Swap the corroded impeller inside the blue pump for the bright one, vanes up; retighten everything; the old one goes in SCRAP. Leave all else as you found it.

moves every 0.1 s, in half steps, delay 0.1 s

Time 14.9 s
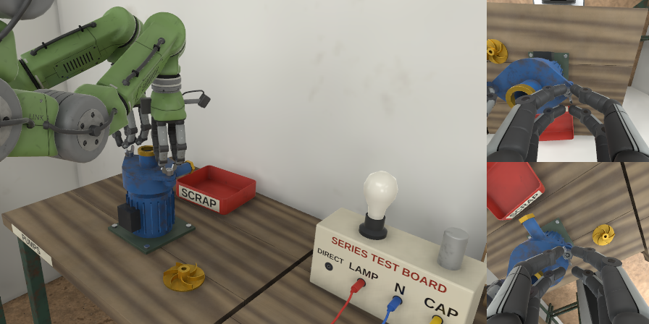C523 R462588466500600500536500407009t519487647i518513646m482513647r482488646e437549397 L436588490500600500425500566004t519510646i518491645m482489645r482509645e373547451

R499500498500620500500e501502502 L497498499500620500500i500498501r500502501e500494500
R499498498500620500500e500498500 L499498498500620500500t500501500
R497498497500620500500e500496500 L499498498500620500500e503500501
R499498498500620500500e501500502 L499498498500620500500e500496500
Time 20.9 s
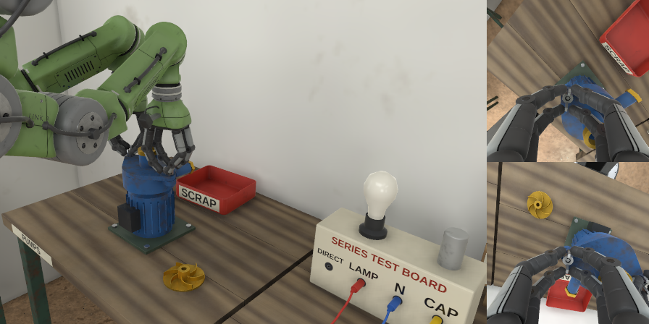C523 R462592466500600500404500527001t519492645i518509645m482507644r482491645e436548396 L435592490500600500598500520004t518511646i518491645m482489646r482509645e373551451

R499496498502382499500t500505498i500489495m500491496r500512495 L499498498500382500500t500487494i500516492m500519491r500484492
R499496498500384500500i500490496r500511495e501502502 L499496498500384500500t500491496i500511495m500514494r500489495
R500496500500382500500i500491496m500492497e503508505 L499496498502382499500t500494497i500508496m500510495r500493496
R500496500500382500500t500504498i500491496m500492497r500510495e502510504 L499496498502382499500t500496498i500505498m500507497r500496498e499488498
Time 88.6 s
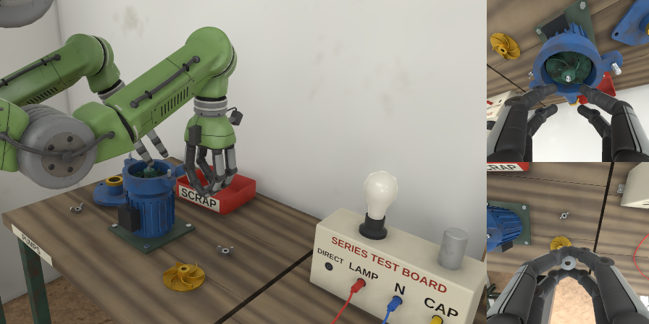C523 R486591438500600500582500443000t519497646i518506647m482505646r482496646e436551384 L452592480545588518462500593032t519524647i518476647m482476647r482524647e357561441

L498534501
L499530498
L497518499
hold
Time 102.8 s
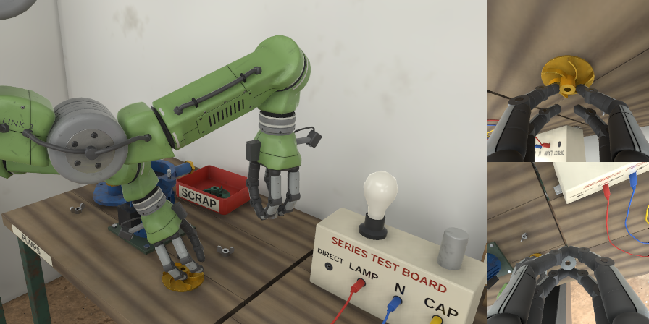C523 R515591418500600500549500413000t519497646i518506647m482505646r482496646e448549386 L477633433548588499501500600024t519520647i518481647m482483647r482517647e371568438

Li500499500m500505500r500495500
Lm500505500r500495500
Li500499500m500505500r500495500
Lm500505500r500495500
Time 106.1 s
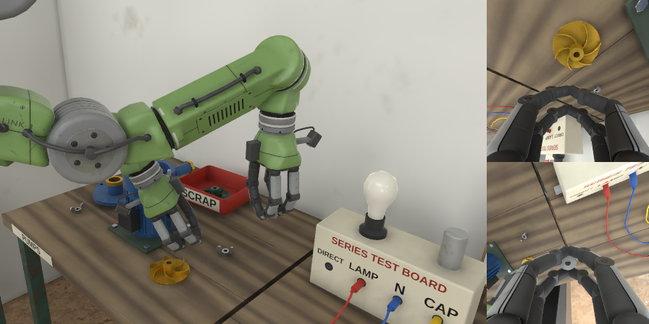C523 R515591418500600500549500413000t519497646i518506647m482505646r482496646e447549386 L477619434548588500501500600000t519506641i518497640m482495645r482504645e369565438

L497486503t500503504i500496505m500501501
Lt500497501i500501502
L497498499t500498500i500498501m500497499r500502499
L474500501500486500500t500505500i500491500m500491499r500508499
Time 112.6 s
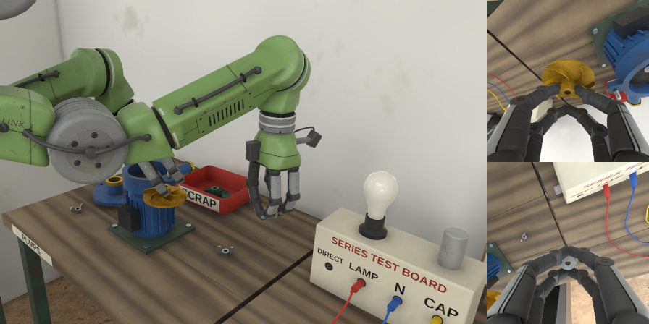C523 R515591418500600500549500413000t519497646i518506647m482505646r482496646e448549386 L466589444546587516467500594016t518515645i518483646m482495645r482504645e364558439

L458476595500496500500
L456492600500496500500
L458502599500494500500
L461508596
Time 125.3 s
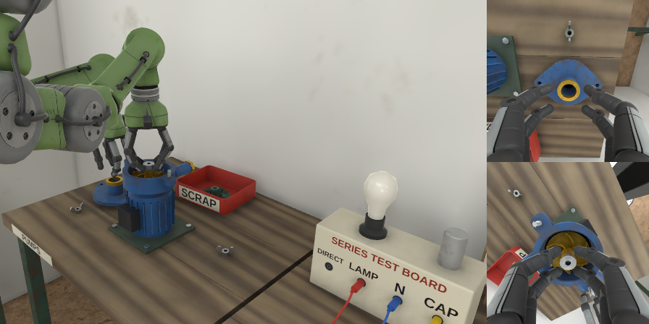C523 R449597478500600500407500464018t519483647i518517647m482517647r482483646e434547404 L417617517500600500425500567046t519531647i518469647m482469647r482531646e368557457

R499500498500374500500e500494500
R499498498500374500500e500504500
R499498498502374499500
R499498498502374499500e500498500
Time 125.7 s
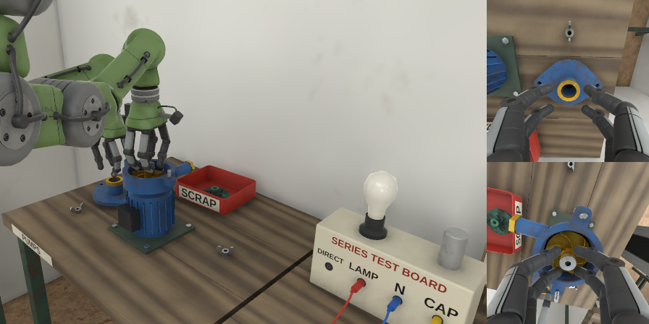C523 R449597478500600500470500405018t519483647i518517647m482517647r482483646e434545403 L417617517500600500425500567046t519531647i518469647m482469647r482531646e368557457

R498500496500374500500t500503500i500497500m500497500r500502500
R499498498500374500500t500505500i500495500m500495500r500504500e502504504 Le501500502
R501498497500374500500t500505500i500495500m500494500
R501498497500372500500t500505500i500495500m500494500r500504500
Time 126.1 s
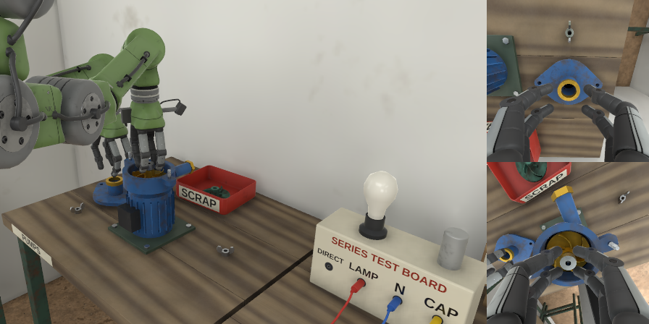C523 R449597478500600500546500411015t519484647i518516647m482516647r482483646e434545403 L417617517500600500425500567046t519531647i518469647m482469647r482531646e368557457

R499498498500372500500t500505500i500495500m500494500r500504500
R499500498500374500500t500505500i500495500m500494500r500504500
R498500496502382499500t500505500i500495500m500494500r500504500
R501498497502424499500t500504500i500495500r500504500
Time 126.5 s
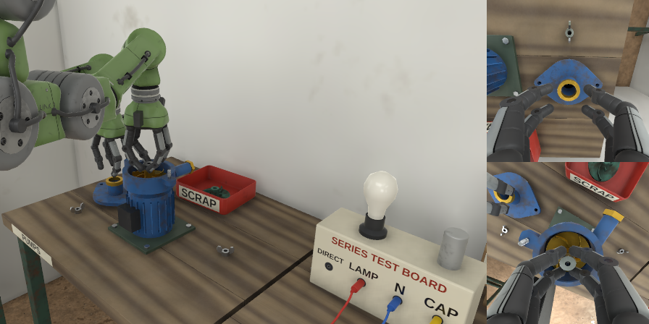C523 R449597478500600500598500480003t519491647i518510647m482509647r482488646e434542403 L417617517500600500425500567046t519531647i518469647m482469647r482531646e368557457

R499498498500468500500r500504500
Rr500505500
Ri500496498m500498499r500502499
R499500498500510500500t500515492i500476487m500479488r500521489
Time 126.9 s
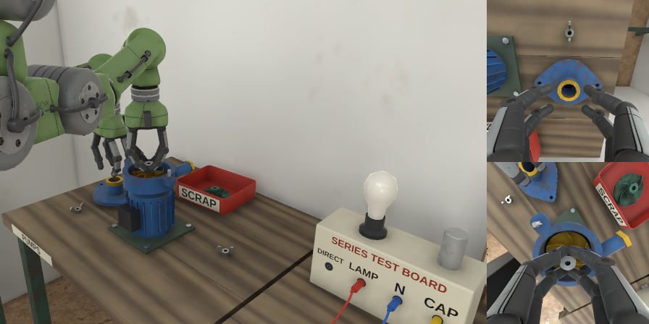C523 R449597478500600500597500526000t519494647i518508648m482505647r482491647e434540403 L417617517500600500425500567046t519531647i518469647m482469647r482531646e368557457

R499500498500550500500t499525485i500464476m500467477r500533478
R499498498500596500500t499528482i500460471m500462471r500537474
R499498498500622500500t499528482i500461471m500462471r500536474
R499498498502626499500t500529479i500459466m500460466r500538470
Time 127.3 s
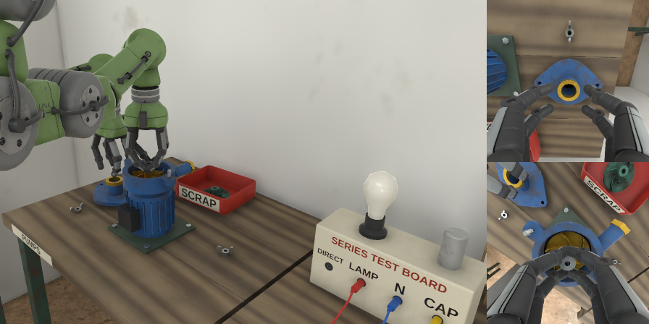C523 R449597478500600500600500503000t519497646i518504646m482502646r482496645e434542403 L417617517500600500425500567046t519531647i518469647m482469647r482531646e368557457

R499498498502626499500t500532476i500456461m500457461r500541466
R499498498500626500500t500534473i500453456m500454457r500543462
R499498498500626500500t499534473
R499498498500626500500i500453456
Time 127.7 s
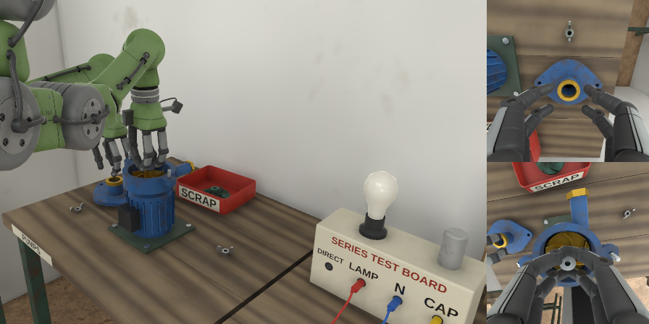C523 R449597478500600500557500418000t519497646i518504646m482503646r482496644e434547403 L417617517500600500425500567046t519531647i518469647m482469647r482531646e368557457

R499498498500626500500m500454456
R499498498500626500500t499533474
R499498498500628500500
R499498498500628500500
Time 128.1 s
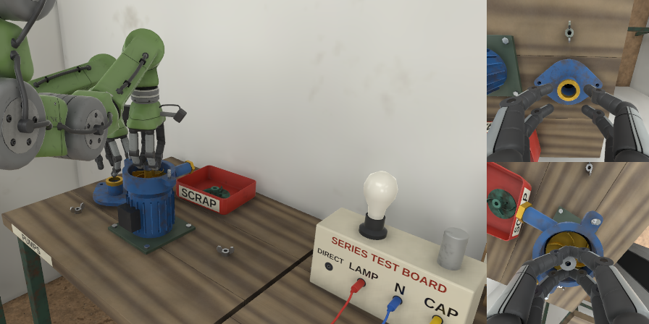C523 R449597478500600500472500404000t519498645i518504646m482503646r482497644e435551404 L417617517500600500425500567046t519531647i518469647m482469647r482531646e368557457

R501498497500626500500
R499498498500626500500
R499498498500626500500i500452455
R499498498500626500500m500453455e503510505
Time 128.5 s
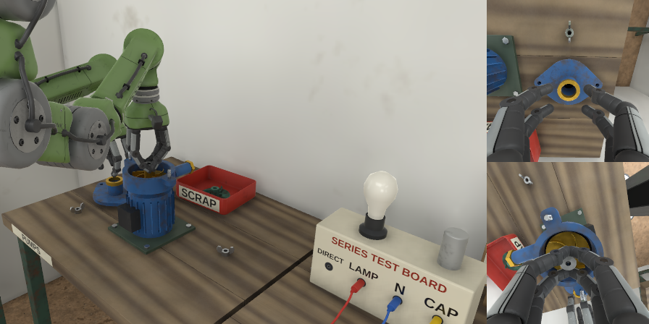C523 R449597478500600500413500452000t519498645i518505647m482504647r482497644e435556406 L417617517500600500425500567046t519531647i518469647m482469647r482531646e368557457

R499498498502628499500e501502502
R499498498502626499500i500451454r500541463e500498500
R499498498501626502500e501500502
R499498498501626502500e501500502
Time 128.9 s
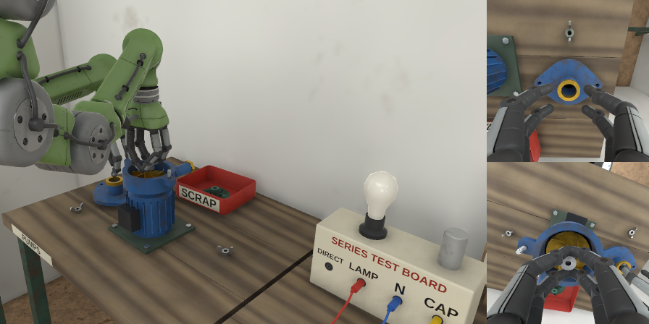C523 R449597478501600500412501548000t519498645i518506647m482504647r482497643e435557406 L417617517500600500425500567046t519531647i518469647m482469647r482531646e368557457

R499498498500628500500r500541464e501500502
R499498498500628500500e500500500
R499498498500626500500e500500500
R499498498502626499500t499532475i500451455m500452455r500541465e500500500
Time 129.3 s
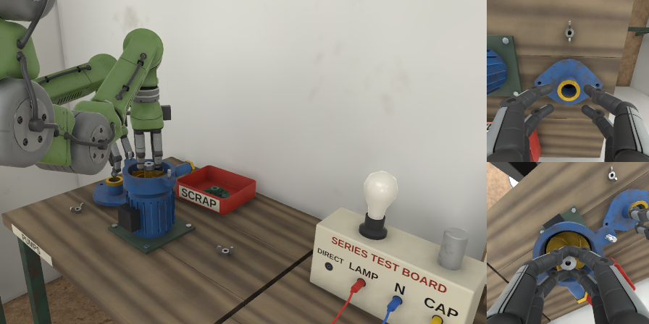C523 R449597478500600500472500596000t519498645i518506647m482505647r482498643e435557406 L417617517500600500425500567046t519531647i518469647m482469647r482531646e368557457

R499500498502626499500t499523483i500461469m500462469r500531477e501502502
R499500498500610500500t499503496i500487490m500488490r500507495
R499498498500530500500t499488502i500508499m500509499r500488503
R499498498500438500500t499487502i500511500m500510499r500485504
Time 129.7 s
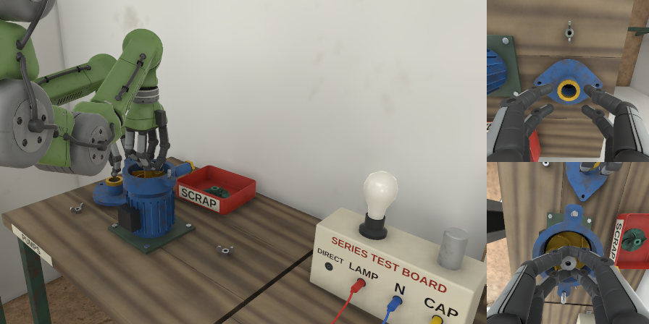C523 R449597478500600500562500578000t519496645i518506647m482507647r482498643e435558406 L417617517500600500425500567046t519531647i518469647m482469647r482531646e368557457

R499498498500384500500m500513502r500485504
R498500496500374500500t500494501i500507501m500507501r500490502
R498498496500374500500t500498500r500497500e499474494 Le501502502
R499498498500374500500i500501500
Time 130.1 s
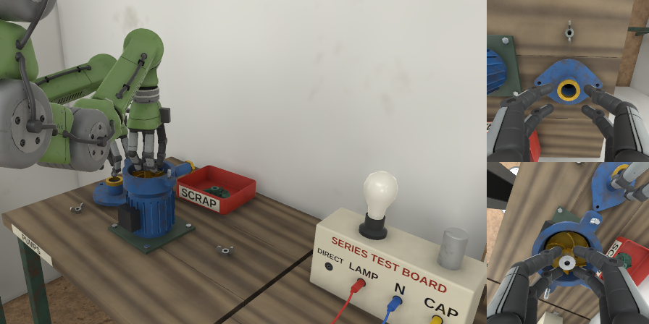C523 R449597478500600500506500600016t518483647i518516647m482516646r482483646e435556405 L417617517500600500425500567046t519531647i518469647m482469647r482531646e368557457

R501500497500374500500r500501500
R501502497500374500500
R499498498500374500500
R499498498500372500500
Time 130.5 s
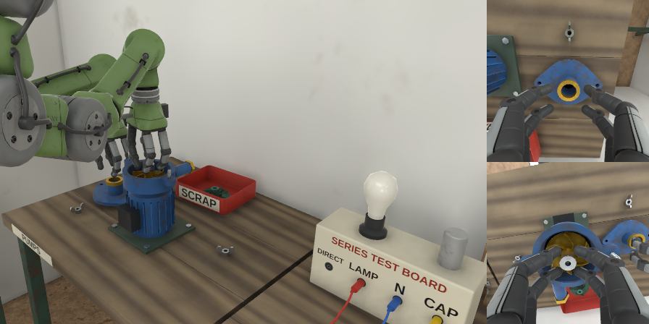C523 R449597478500600500434500575018t518483646i518517647m482517646r482483646e435551404 L417617517500600500425500567046t519531647i518469647m482469647r482531646e368558457

R499498498500374500500
R498500496500374500500
R499498498502374499500
R499498498502374499500e499494498
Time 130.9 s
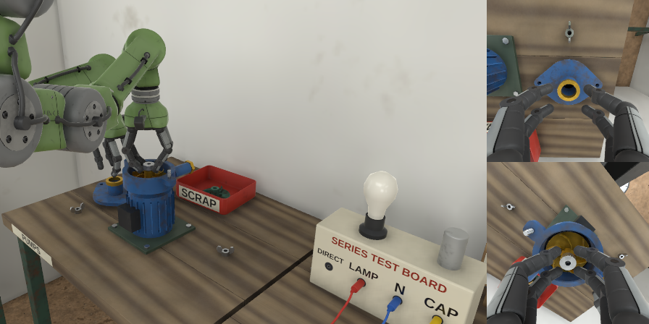C523 R449597478500600500400500496018t518483646i518517647m482517646r482483646e435547404 L417617517500600500425500567046t519531647i518469647m482469647r482531646e368558457

R501498497499374498500
R499498498499374498500e501498502
R499498498500372500500e501502502
R499500498500374500500e501506502 Le501494502
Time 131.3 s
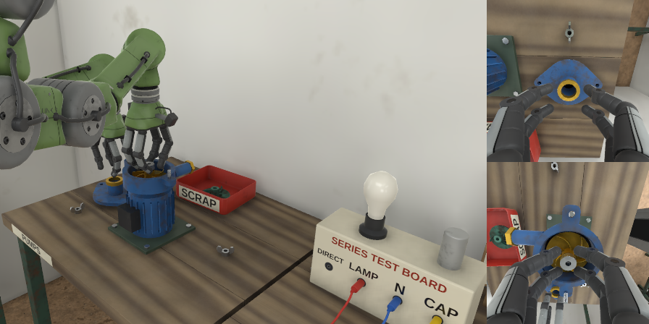C523 R449597478500600500450500414018t518483646i518517647m482517646r482483646e434545403 L417617517500600500425500567046t519531647i518469647m482469647r482531646e368558457

R499498498500374500500
R499498498500374500500t500503500i500497500m500498500r500502500e500496500
R498500496500374500500t500505500i500495500m500495500r500505500e500502500
R499498498502372499500i500495500e500506500
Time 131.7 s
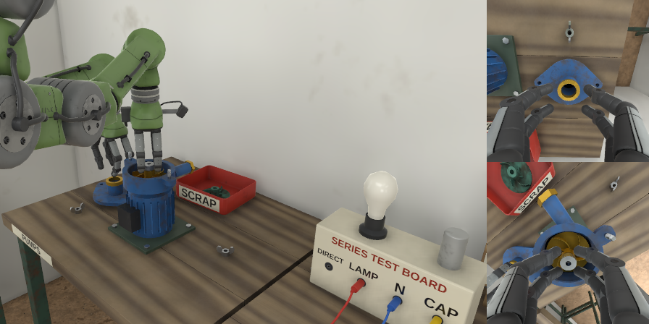C523 R449597478500600500535500406017t518483646i518517647m482517646r482483646e434545403 L417617517500600500425500567046t519531647i518469647m482469647r482531646e368557457

R499498498500374500500t500505500i500495500m500495500r500505500
R501500497500374500500t500505500i500495500m500495500r500505500e501500502 Le501498502
R501500497500374500500t500505500i500495500m500495500r500505500
R499498498500382500500t500505500i500495500m500495500r500505500e500502500 Le501496502
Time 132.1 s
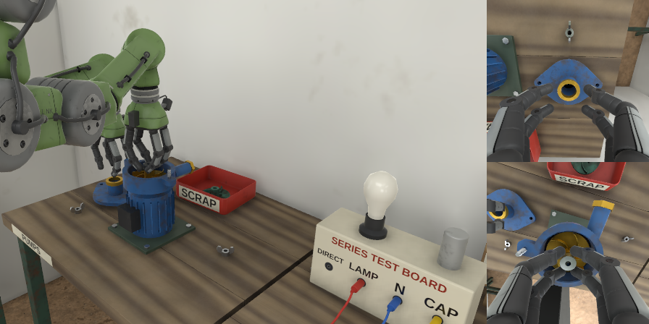C523 R449597478500600500595500469004t518490647i518511647m482511647r482489647e434545403 L417617517500600500425500567046t519531647i518469647m482469647r482531646e368558457

R498498496500422500500t500504500i500495500m500495500r500501500
R499498498500468500500t500507497i500488495m500489495r500512495
R499498498500494500500t500522487i500468479m500469480r500532480
Rt500528482i500461471m500463472r500539472
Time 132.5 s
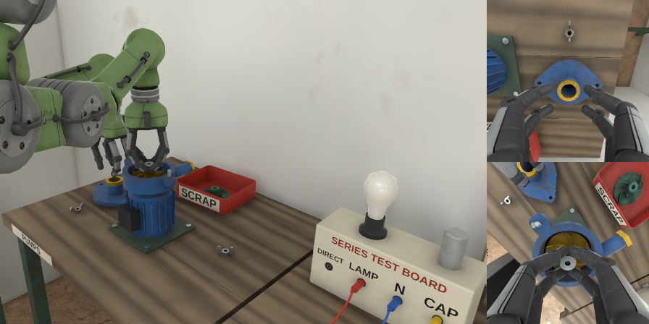C523 R449597478500600500597500525000t519494647i518507647m482506647r482492647e434545403 L417617517500600500425500567046t519531647i518469647m482469647r482531646e368557457

R499498498500508500500t500526483i500463473m500464474r500537474 L499502498
R499498498500550500500 L500518500
R499498498500596500500 L498534501500502500500
R499498498502622499500t499526483i500463472m500464473r500536473 L498544501
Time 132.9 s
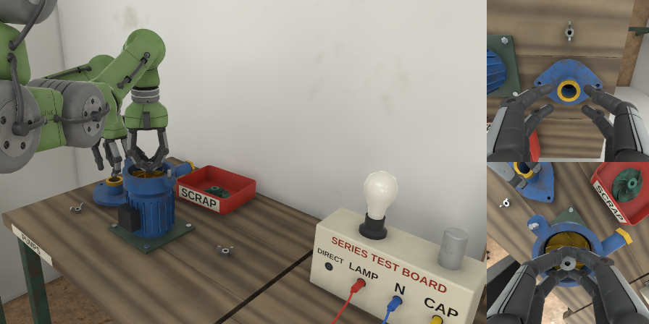C523 R449597478500600500599500513000t519497645i518503645m482503645r482497645e434546403 L417618517500600500425500567046t519531647i518469647m482469647r482531646e368558457

R499498498502626499500t499529479i500460467m500461468r500539468 L500542500500502500500
R499498498500626500500t499532476i500456462m500457463r500542463 L502538499
R499498498500626500500t499533474i500455459m500456460r500544460 L499534498t500496500i500503500m500503500r500497500
R499498498500626500500 L499522498t500494500i500505500m500505500r500495500
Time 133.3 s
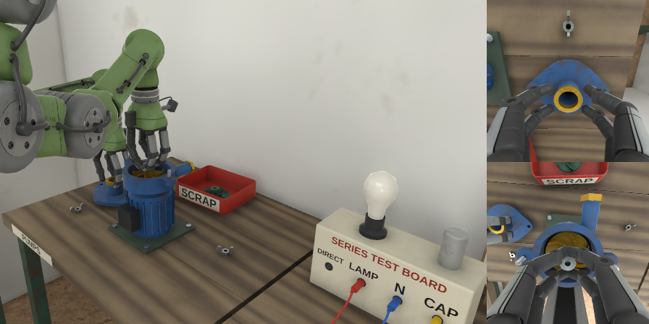C523 R449597478500600500574500432000t519497645i518503645m482503645r482497645e435550404 L417627518500600500426500568046t519531647i518469647m482469647r482531646e368560458

R499498498500628500500 Lt500494500i500506500m500506500
R499498498500626500500 Lt500494500i500506500m500506500r500495500
R499498498500626500500 Lt500494500i500506500m500506500r500495500
R499498498500626500500r500543461 Lt500494500i500505500m500506500r500495500
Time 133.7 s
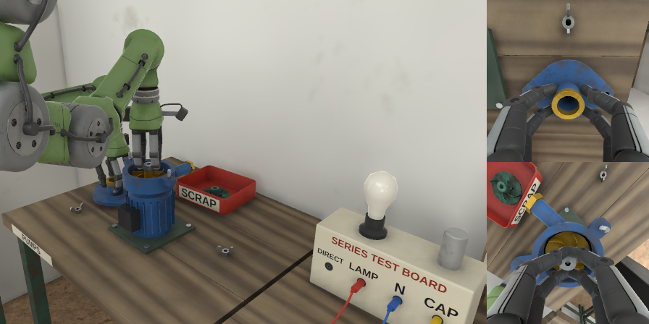C523 R449597478500600500493500400000t519497645i518504645m482503645r482497644e435555405 L417630518500600500426500568033t519524647i518475647m482475647r482526646e368561458

R499498498500626500500e501508502 Lt500494500i500506500m500506500r500495500
R499498498500626500500 Lt500500499i500506500m500506500r500495500
R499498498500628500500e502502504 Li500501499m500501499r500495500
R499498498500628500500i500454458e501500502 Lt500490497i500511496m500511496r500491497
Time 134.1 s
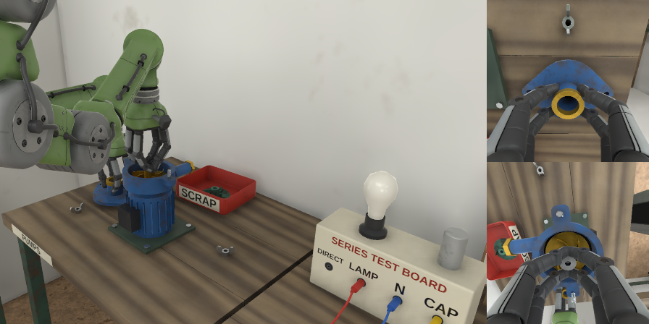C523 R449597478500600500419500442000t519497645i518504646m482503645r482498644e435558406 L417630518500600500426500568026t519521648i518479647m482480647r482521647e368561458

R499498498500626500500e500496500 L499498498t500475490i500530486m500529486r500472487
R499498498500626500500e501500502 Lt500468485i500541477m500540477r500461478
R499498498502626499500t499532475m500455459e501500502 Lt499470485m500538478r500464479
R499498498502626499500e501500502
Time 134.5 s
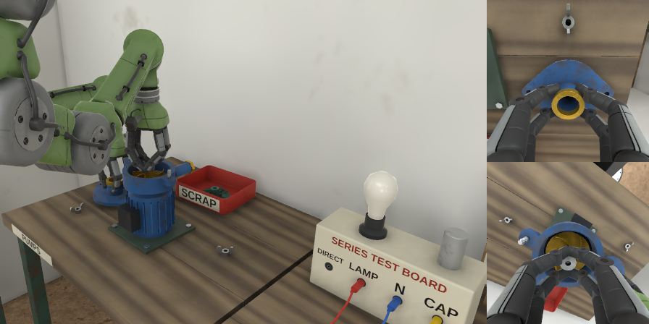C523 R449597478500600500404500528000t519498644i518504646m482504645r482498644e435558406 L417630518500600500426500568020t520518646i518482646m482484646r482517646e368561458

R499498498500626500500e501498502 Lt498471484i500541475m500539476r500462477
R499498498500626500500e502500504 Lt498472486i500539478m500537479r500464480
R499498498500628500500i500453457e502500504
R499498498502626499500e500500500 Lt498473486
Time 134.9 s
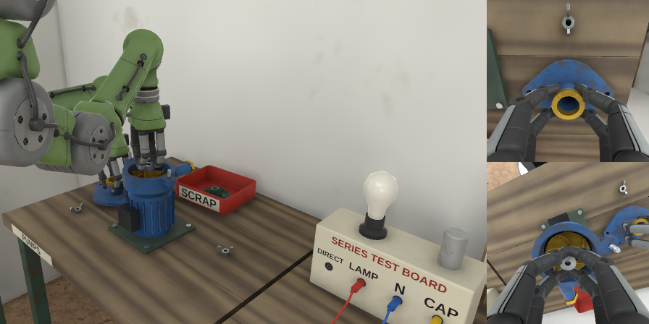C523 R449597478500600500451500587000t519497645i518505646m482504645r482497644e435558406 L417630518500600500426500568019t520517646i518482646m482484646r482517646e368561458

R499498498503626501500t500532475i500453457m500455459e500500500
R499498498501628502500t500523484i500463471m500464473r500533475
R499498498500612500500t499503496i500488491m500489492r500508494
R499498498500528500500t499488501i500509499m500510500r500488502 L499488498
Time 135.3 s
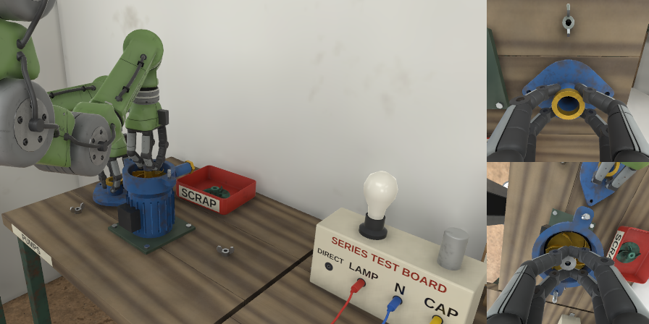C523 R449597478500600500547500588000t519497645i518505647m482505646r482498644e435558406 L417630518500600500426500568019t520517646i518482646m482484646r482517646e368561458

R499498498500436500500t499488502i500512501m500511501r500485503 L499480498
R498498496500384500500i500511502r500485503e499476494 L499472498t498471485i501541475m501539476r501462477e501496502
R497498495502374499500t500494501r500489502e498484496 L501468497t498468481i501545470m501543471r501458472e501496502
R497498495502374499500t500498500m500503500r500496500 L501458497t497465479i501548465m501546467r501455468
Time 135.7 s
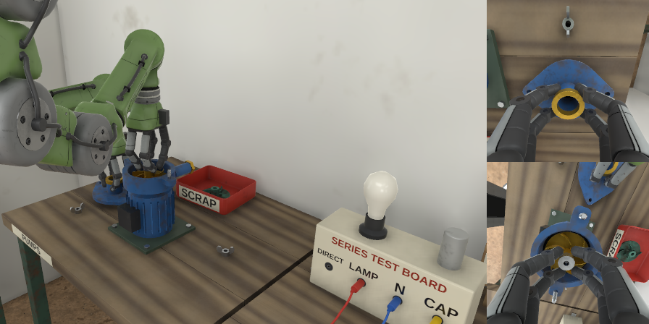C523 R449597479500600500528500596014t518485646i518515646m482514646r482486646e435557406 L417629518500600500426500568019t520517646i518482646m482484646r482517646e368561458

R500500496500374500500r500499500 L501458497t497463477i501550462m501548464r501453465
R500498496500372500500r500501500 L500466500i501550462r501453465
R501498497500372500500 Li501550463m501548464
R498500496499374498500r500501500
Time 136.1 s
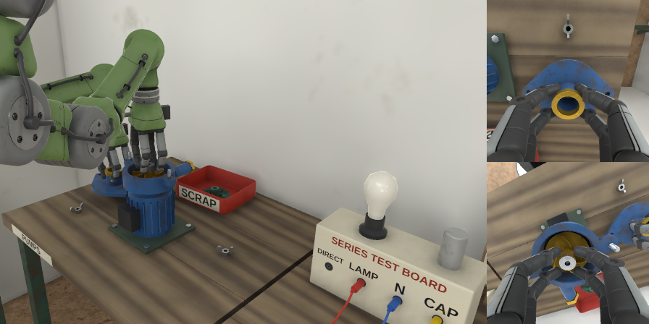C523 R449597479500600500443500582018t518483646i518517647m482517647r482482646e435554405 L417623518500600500426500568018t520516646i518482646m482484646r482517645e368559458

R498498496499374498500
R498498496500374500500
R500498496500374500500
R500498496500374500500
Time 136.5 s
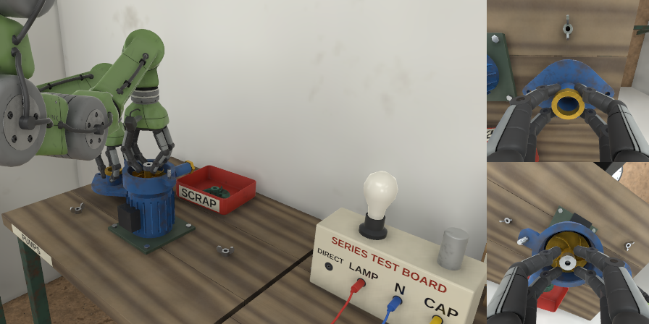C523 R449597479500600500400500507018t518483646i518517647m482517647r482483647e434550404 L417623518500600500426500568018t520516646i518482646m482484646r482517645e368559458

R498498496500374500500
R499498498500374500500
R500500496500374500500 Lt497464478i501550463m501548464r501453465
R500498496500374500500e500498500 Li501550463m501548464r501453465
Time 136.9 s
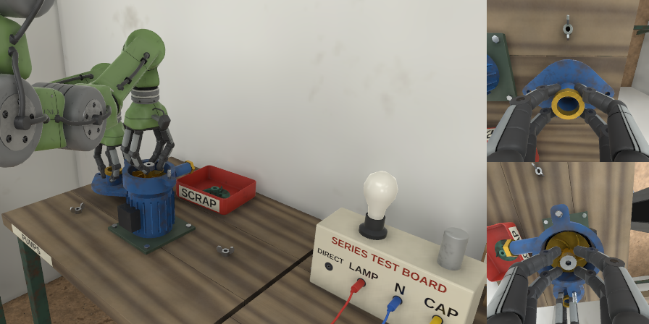C523 R449597479500600500432500427018t518483646i518517647m482517647r482483647e434546403 L417623518500600500426500568018t520516646i518482646m482484646r482517645e368559458

R498498496502374499500 Li501550463m501548464r501453465
R499498498502372499500e501502502 Li501550463m501548464r501453465
R498498496500374500500t500502500i500497500m500497500r500503500e502500504 Li501550463m501548464r501453465
R500498496500374500500t500504500i500495500m500495500r500505500e502502504 Li502550463m502548464r502453465
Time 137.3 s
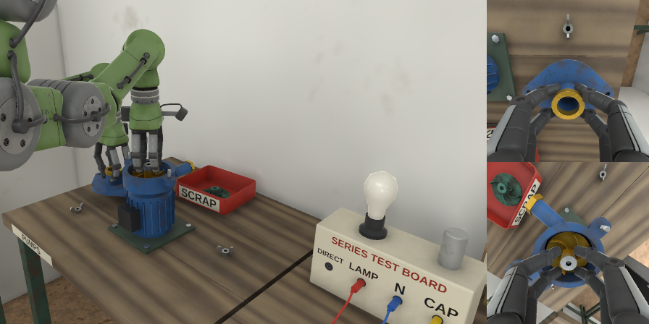C523 R449597479500600500514500401018t518483646i518517647m482517647r482483647e434545403 L417623518500600500426500568018t520516646i518482646m482484646r482517645e368560458

R500498496500374500500t500504500i500495500e501498502 Li502550463m502548464r502453465
R500498496500374500500t500504500i500495500m500495500r500505500e501500502 Li502550463m502548464r502453465
R498498496500374500500t500504500i500495500m500495500r500505500 Li502550463m502548464r502453465
R498498496500372500500t500504500i500495500m500495500r500505500e502502504 Li502550463m502548464r502453465e502496504
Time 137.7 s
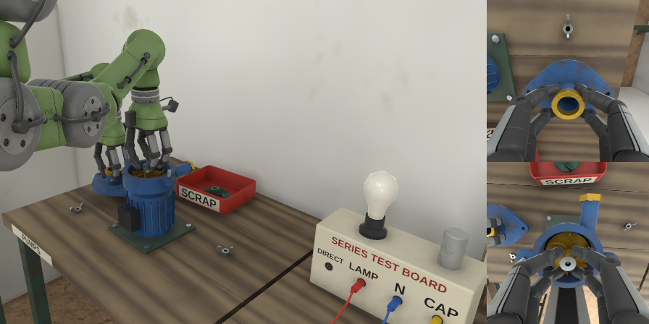C523 R449597478500600500586500449008t518487646i518512647m482512647r482487647e434545403 L417623518500600500426500568018t520516646i518482646m482484646r482517645e368560458

R498498496500380500500t500504500i500494500m500495500r500505500 Li502550463m502548464r502453465
R501500497500422500500t500504501m500495500r500505500 Li502550463m502548464r502453465
R501498497t500504501m500496500r500505500 Li502550463m502548464r502453465
Rt500501500i500497499m500498499r500503499 Li502550463m502548464r502453465
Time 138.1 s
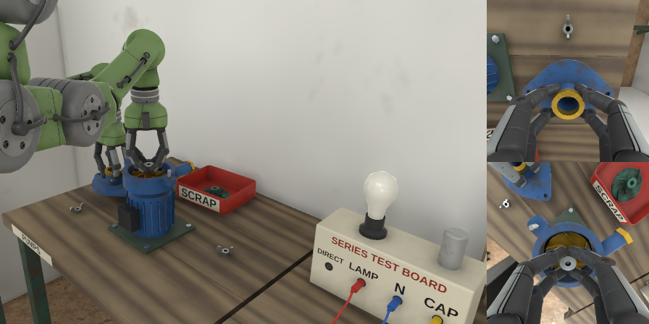C523 R449597478500600500598500519000t518491646i518507647m482507647r482492647e434545403 L417623518500600500426500568018t520516646i518482646m482484646r482517645e368560458

Rt500516492i500476487m500477488r500525487 Li502550463m502548464r502453465
R499500498500508500500t500527483i500462473m500463474r500539473 L499488498i502550463m502548464r502453465
R499498498500550500500t500528482i500461471m500461472r500540471 L494464496i502550463m502548464r502453465
R498496496502596499500t500527482i500462470m500462471r500539470 L489436496i502550463m502548464r502453465
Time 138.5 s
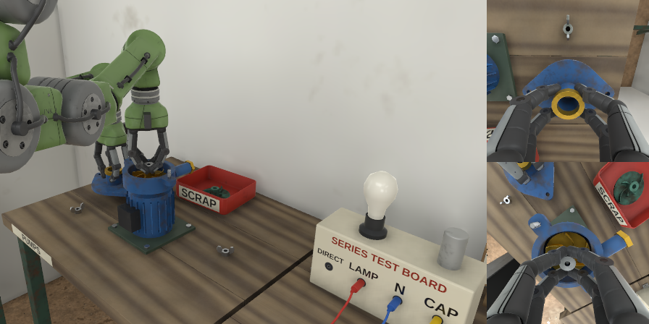C523 R449598478500600500597500525000t518494647i518505647m482505646r482494647e434545403 L417623518500600500426500568018t520516646i518482646m482484646r482517645e368560458

R498496496502622499500t500529479i500459466m500458466r500542465 L487416495i502550463m502548464r502453465
R499496498502626499500t500532475i500456460m500456460r500545459 L485412496499500498500i502550463m502548464r502453465
R499496498501626502500t499533474i500455457m500454457r500546456 L485410496i502550463m502548464r502453465
R499496498500626500500r500546457 L483408497i502550463m502548463r502453464
